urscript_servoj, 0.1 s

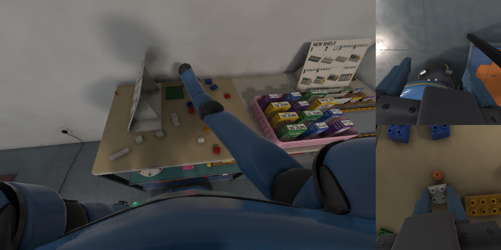R joints -13 60 34 -27 -87 75, 764 -156 874, 22 -41 -88, -88 -47 0, 31. L joints 80 0 47 0 -47 0, 121 453 401, 0 0 -100, 98 -18 0, 94. Torso joints 569. Base. Camera 100 -8 1481, 54 -6 -84, -11 -99 0
servoj([-0.2341, 1.0557, 0.5866, -0.4684, -1.5157, 1.3153]) # right
rq_move(172) # right
servoj([1.4001, -0.0039, 0.8168, -0.0006, -0.8140, -0.0059]) # left
rq_move(0) # left
set_torso([0.569])
set_base([0.000, 0.000, 0.0000])

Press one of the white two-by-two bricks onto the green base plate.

rq_move(203) # right
set_base([0.000, 0.000, -0.0002])
